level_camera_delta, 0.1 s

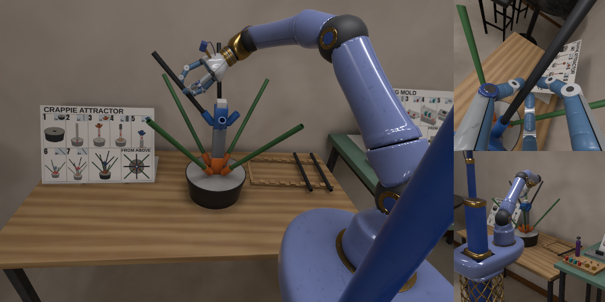R -104 282 794, -75 61 -26, -24 11 96, 22, tips 0 -17 147, 17 11 148, -17 11 147. Base. Camera 704, 5 53 84, 100 -8 0

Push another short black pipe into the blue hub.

R499501500500500500501t500499499i501500500m499500500 B500500500
